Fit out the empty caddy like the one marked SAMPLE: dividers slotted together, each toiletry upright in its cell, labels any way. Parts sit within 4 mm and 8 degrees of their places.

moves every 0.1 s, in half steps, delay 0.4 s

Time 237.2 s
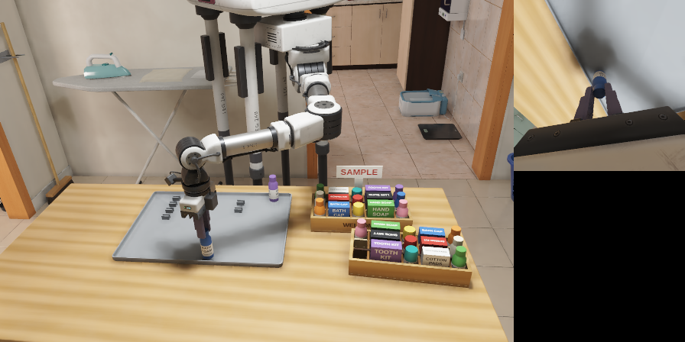C529 R453668474500600500533500594020e535610510

R606476491e586500519
R608478491502498500500e582500522
R609482489502496500500
R609484489
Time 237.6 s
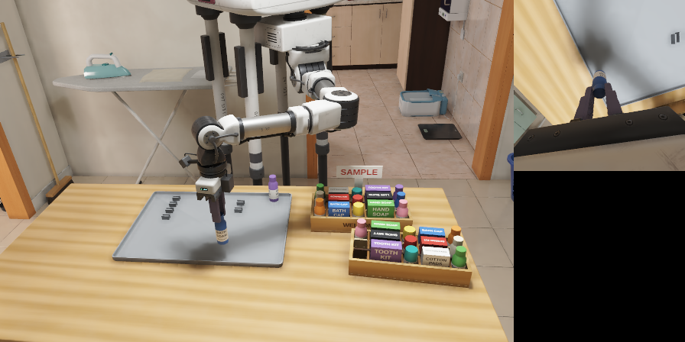C529 R467656472500600499531501595020e548604511

R609482489500498498500
R609482489500496498500
R608482491
R608482491500498500500
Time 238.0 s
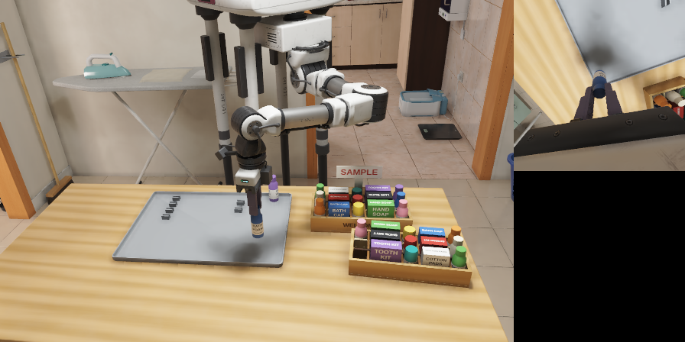C529 R491651470499600500529500596020e568603517

R607482489500498500500
R607484489500496500500
R609488489
R604490491500498498500e539502536
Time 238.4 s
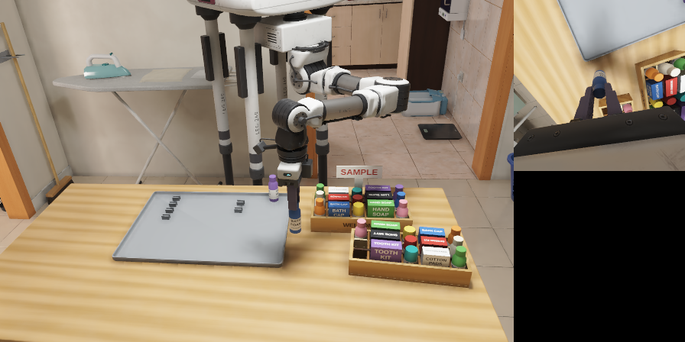C529 R514647468499600500528500596020e583602525

R580498493500498498500
R553506496
R529508496
R514504498
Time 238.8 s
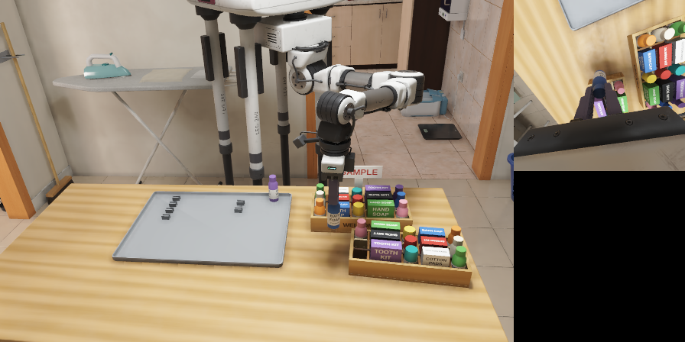C529 R538644465499600500526501597020e595600534

R506502499
hold
hold
hold
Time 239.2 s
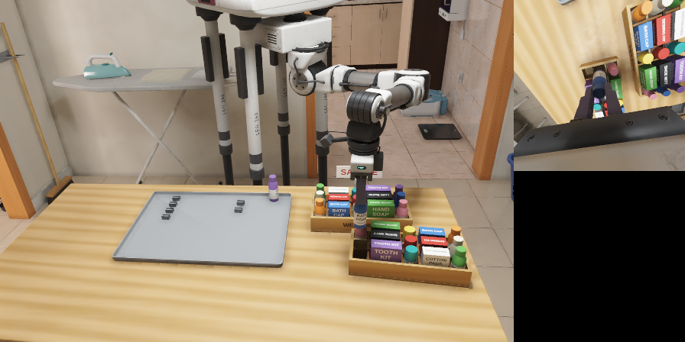C529 R551644464499600500525500597020e600602538

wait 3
R500524500502498502500
R500548500
R500562500
R500562500
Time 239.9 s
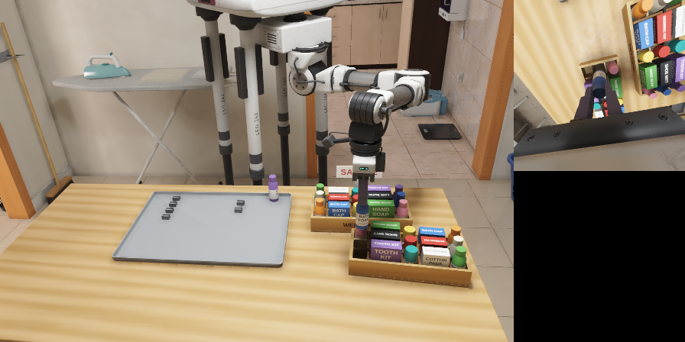C529 R552645464500600500525500597020e600602538

R500554500
R500546500
R500542500
R500540500
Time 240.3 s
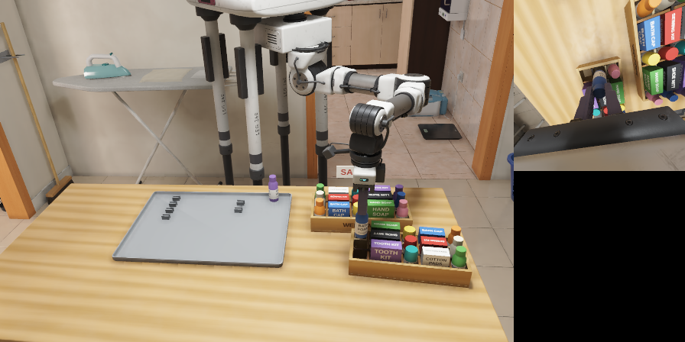C529 R552653464499600501524500597020e601606539

R500532500
R502522500
R502512500
R500504500
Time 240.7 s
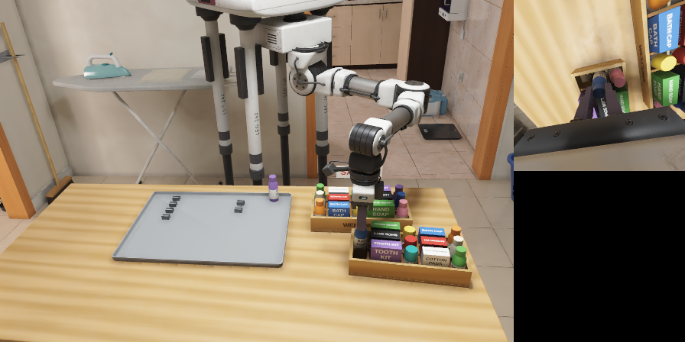C529 R551664464499600501524500597020e601611539

hold
hold
R500500500
hold
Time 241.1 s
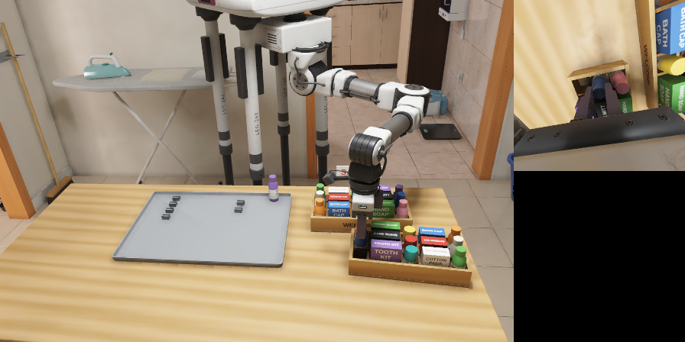C529 R552669464499600500524500597020e601614539

hold
hold
R500500500500500500510
R500500500500500500506
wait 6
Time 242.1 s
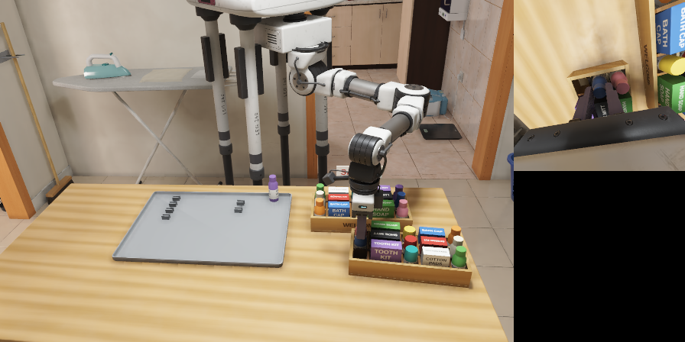C529 R552669464499600500524500597026e601614539

R500476500
R497452504
R480444525500502500500
R464452551500502500511
R452468570500502500500
R444486581500502500500
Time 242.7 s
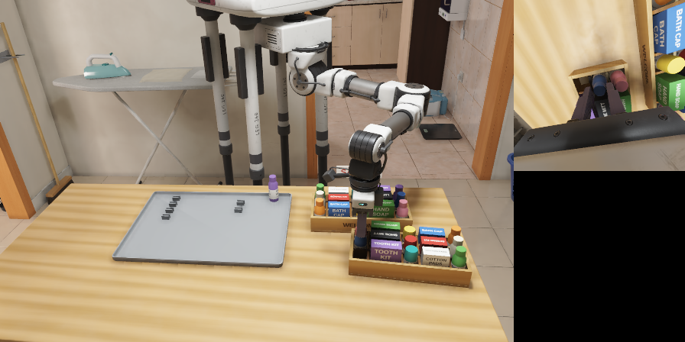C529 R552666464499600500524500597026e601613539

R439498584500504500500
R439502584
R441504584502502500500e504510503
R441504584502502500500
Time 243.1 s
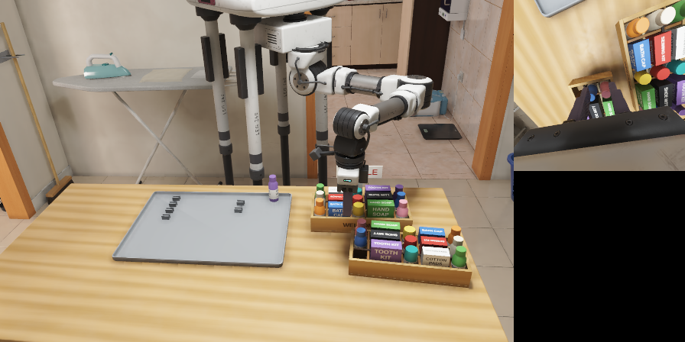C529 R543657476499600500525501597037e604608542

R439506584502504500500
R439506584
R439506584502502500500
R441506584502504500500
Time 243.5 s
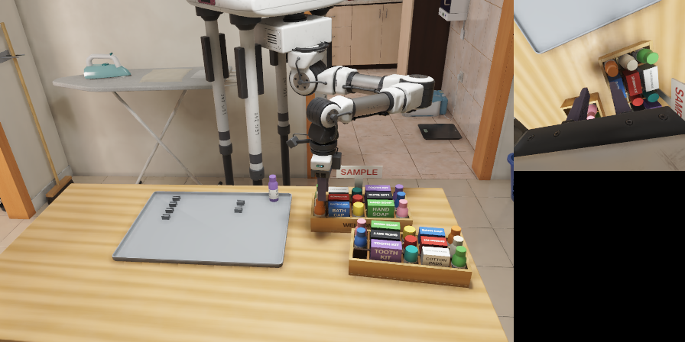C529 R531657494499600500527501596037e606608544

R442506583
R440508582500504500500e467506463
R442510583
R444512579
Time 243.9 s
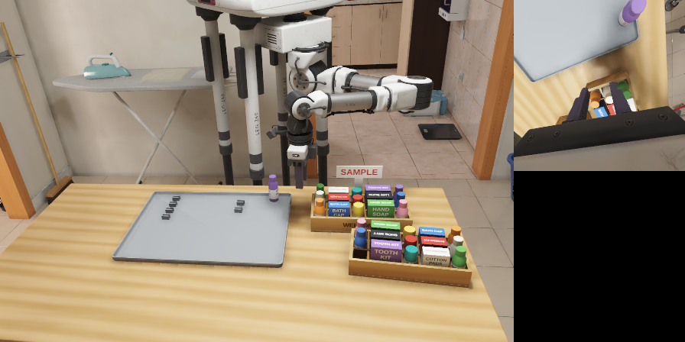C529 R518658513500600500529500596037e604608542

R459514559502502500500
R474516537
R485512520
R492506511
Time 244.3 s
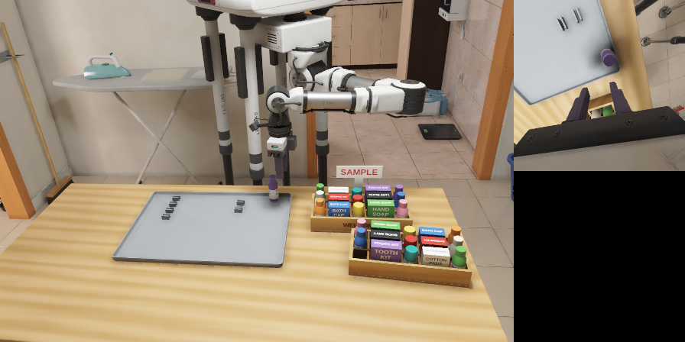C529 R505660531500600499531500595037e596608534

R497502504
hold
R500500500
hold
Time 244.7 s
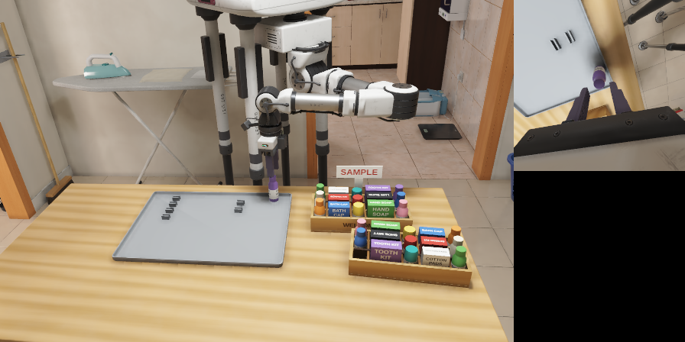C529 R500663539500600500532500595037e590609529

hold
R498518498
R499534496500502500500
R498534498
R500524500
R500512500
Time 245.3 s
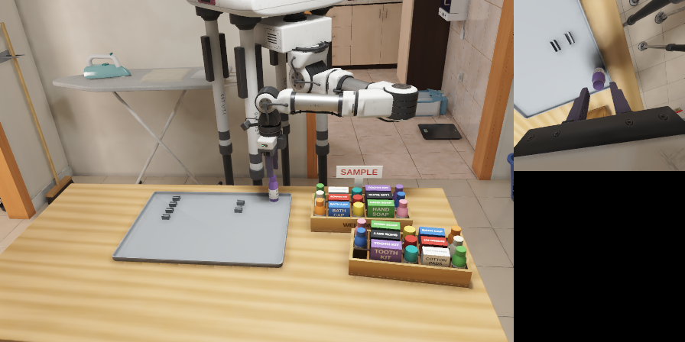C529 R500663539500600500532500595037e589609528

R500504500
hold
R500500500500500500474
hold
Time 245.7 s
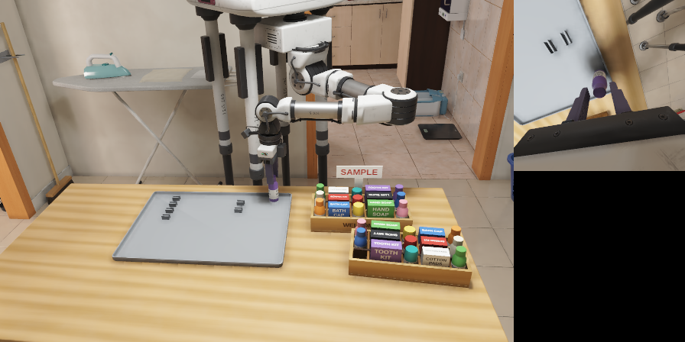C529 R500670539500600500533500594037e589612528

hold
hold
hold
hold
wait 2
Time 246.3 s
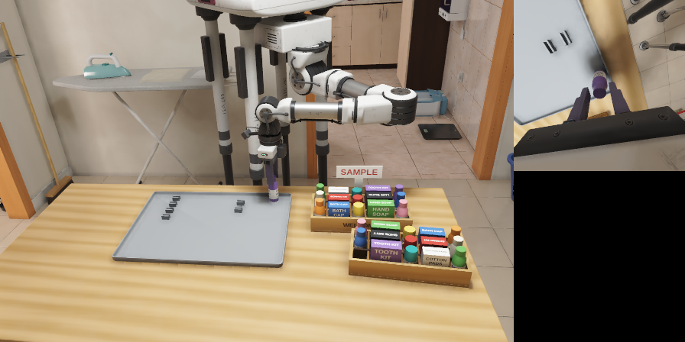C529 R500670539500600500533500594028e589612528

R500474500
R500444498
R508422489
R516412476500498500500e516466512
R529420454
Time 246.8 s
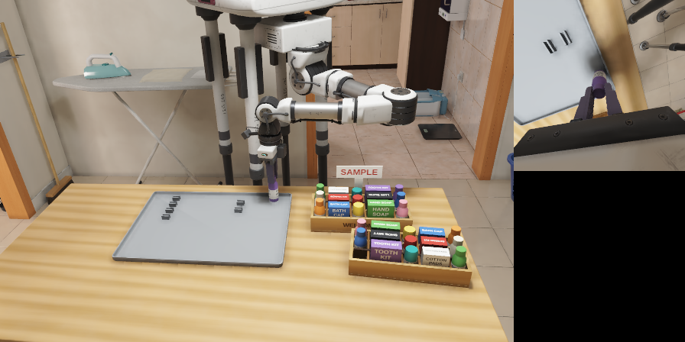C529 R500669539500600500533500594020e589612528

R540436435500498500500
R548456420e537456540
R551472414500498500500e531460537
R553482411500496500500
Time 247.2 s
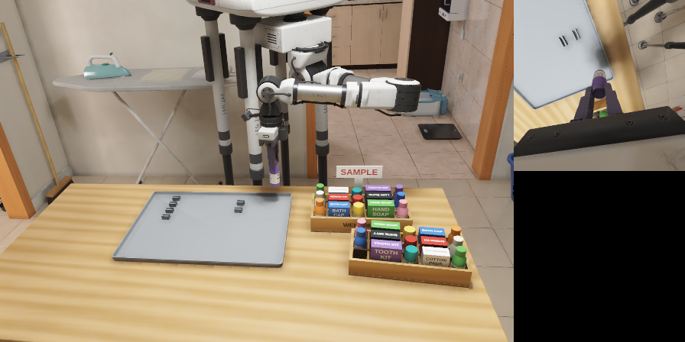C529 R502652535500600500532500595020e591605530

R554490409498496500500
R556496409
R555498411498498498500
R553498411498496498500
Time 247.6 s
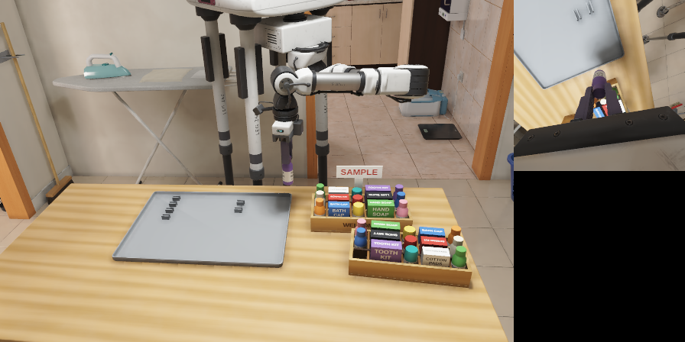C529 R512643517500600501531499595020e599598537

R553498411
R555498411500498500500
R556498409500496500500
R554500409
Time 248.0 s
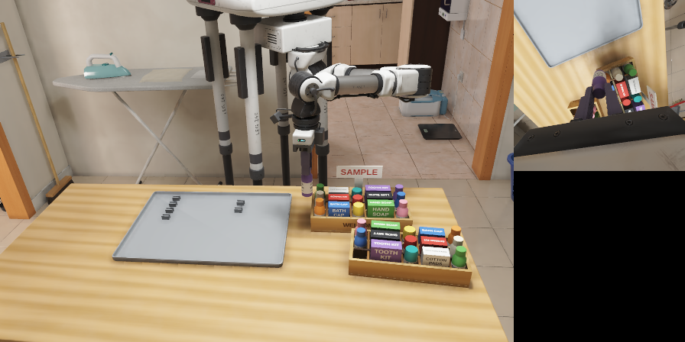C529 R524642497500600501529500596020e602599540

R551500410498498498500
R551504410498498498500
R551506414498498500500
R540510435498498500500
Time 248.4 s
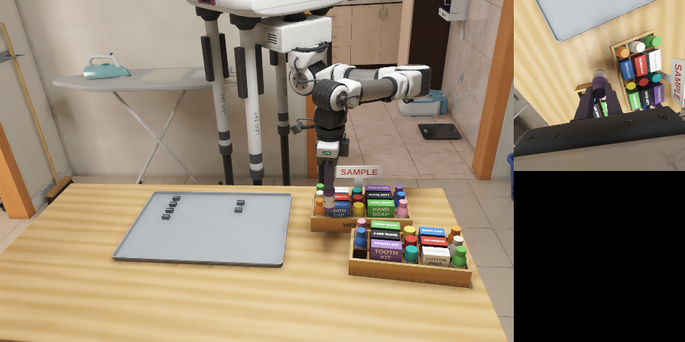C529 R536642478499600501526499596020e601599539

R524514459
R511512477
R504506488
R501502494
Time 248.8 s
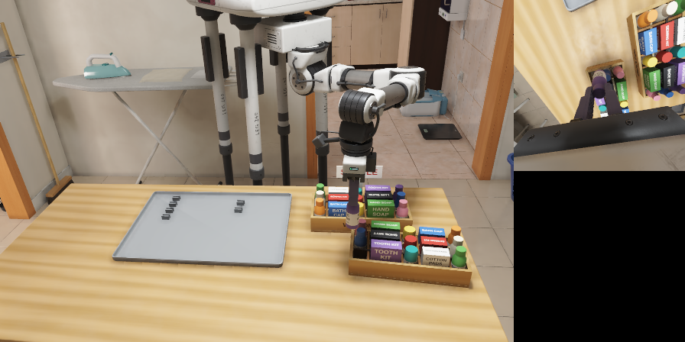C529 R547642459499600501525499597020e596598534

hold
hold
R500500500
R500500500500498500500e500506500
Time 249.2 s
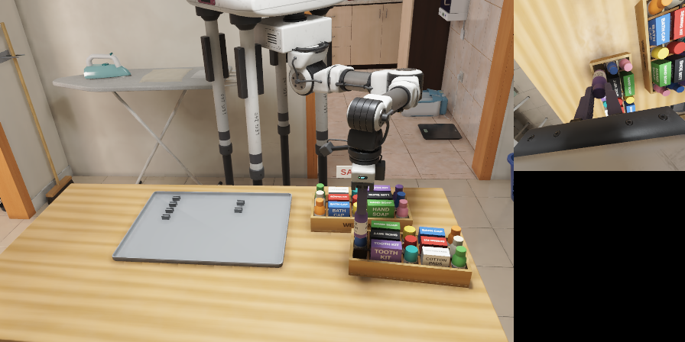C529 R549645455500600500525500597020e593599532

Re500506500
hold
hold
R500524500498500500500
R500548500
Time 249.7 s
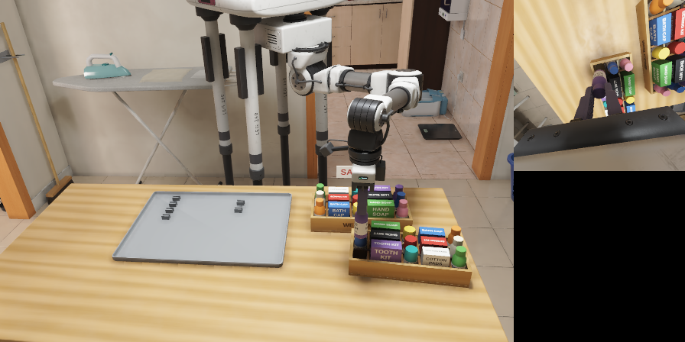C529 R549645454500600500524500597020e593599532

R502562498
R502562500
R500554500
R500546500
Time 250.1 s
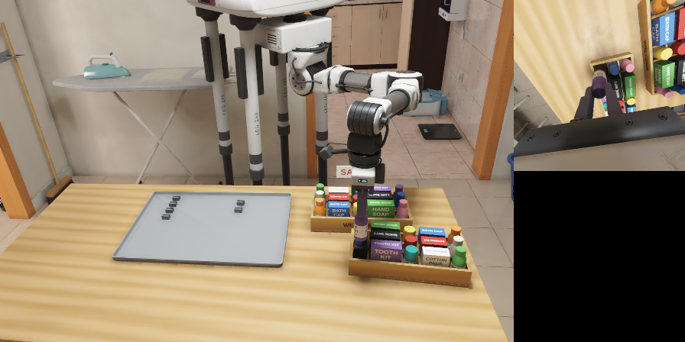C529 R549648454500600500524500597020e593601532

R500542500
R500540500
R500534500
R500522500
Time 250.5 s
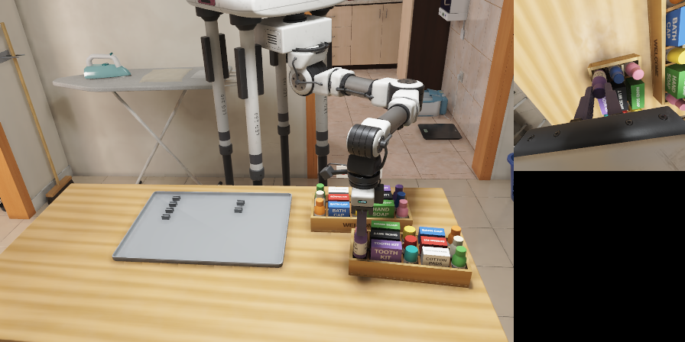C529 R549661454500600500524501597020e595607533

R500512500
hold
hold
hold
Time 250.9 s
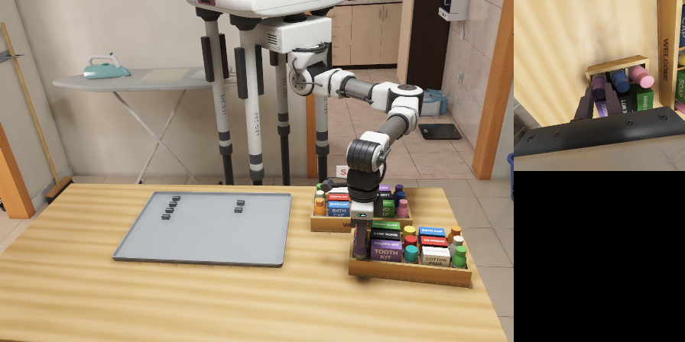C529 R549669454500600499524501597020e595611533

R498498500500500500510
R498498500500500500506
R500500500
hold
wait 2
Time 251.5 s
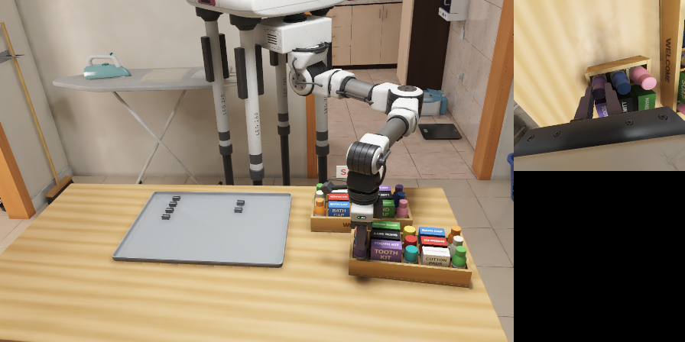C529 R549670454500600499524501597020e595612533

hold
hold
R500474500
R502446502
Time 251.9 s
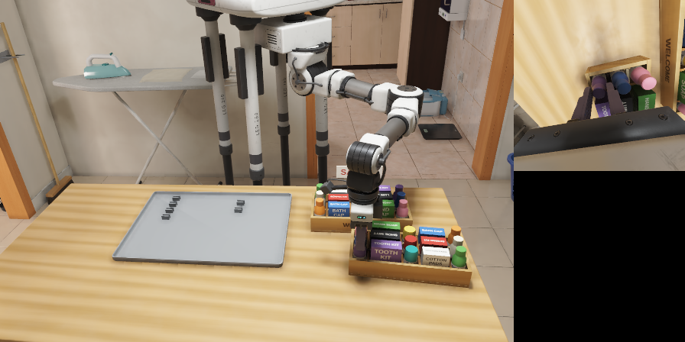C529 R549670454500600499524501597026e595612533

R508424513
R516414529500500500534e523466524
R530422547
R541438565
R550452574
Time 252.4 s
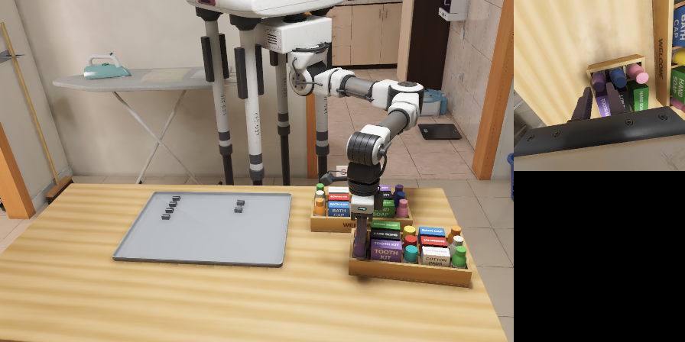C529 R550662455500600499524501597026e595609533

R550462576
R538472560e538474558
R527482540e521462539
R515492522
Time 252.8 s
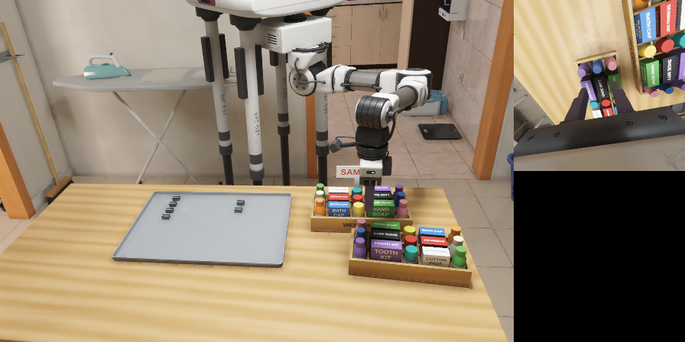C529 R557646466500600499524501597049e602602541

R506496511502500500500
R503498505
hold
hold
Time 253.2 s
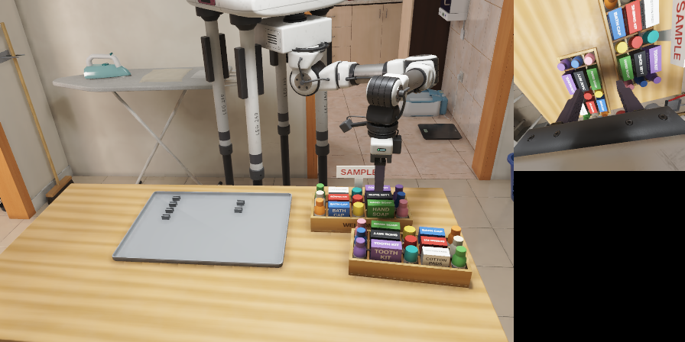C529 R565641477500600499524501597060e611596553

R500500500
hold
hold
hold
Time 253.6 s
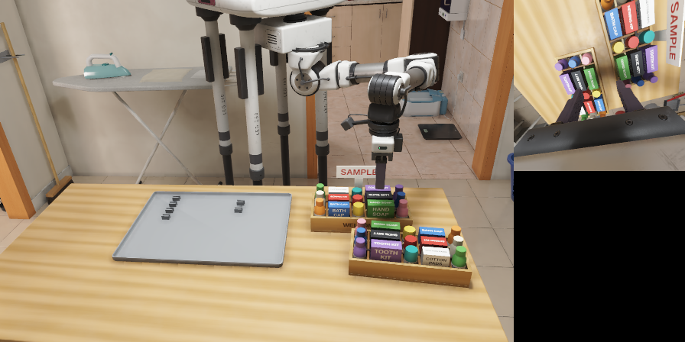C529 R565640478500600500524500597060e612595555

hold
hold
hold
hold
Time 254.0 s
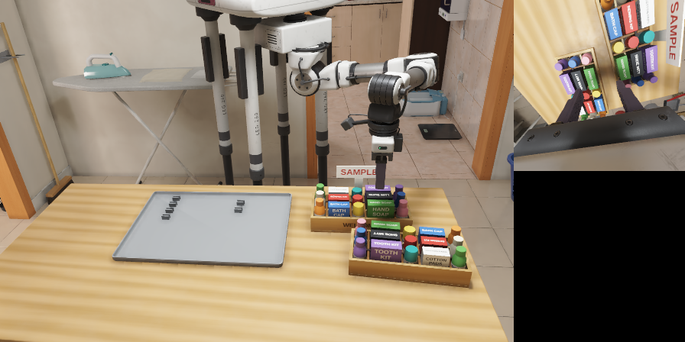C529 R565640478500600500524500597060e612595555

hold
hold
hold
hold
